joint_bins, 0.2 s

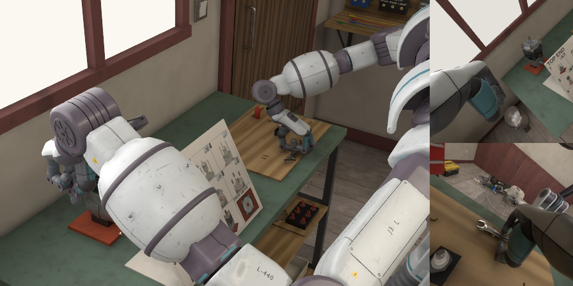R joints 46 68 -58 97 92 -103 -142, 401 -478 8, -7 1 -100, -98 20 7, 12, tips 24 35 133, 26 81 135, 9 54 93. L joints 57 64 -19 98 80 -83 -11, 678 474 400, 0 0 -100, -87 50 0, 0, tips 29 -55 100, 26 -61 154, 8 -55 93. Torso joints 540. Base. Camera 178 1207 1038, 25 -82 -51, -95 -31 3

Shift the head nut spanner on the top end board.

128 128 128 129 128 128 129 28 128 128 128 128 128 128 128 128 128 128 128 128 128 128 128 128 0 128 128 128 128 128 128 128 128 128 128 128 128 128
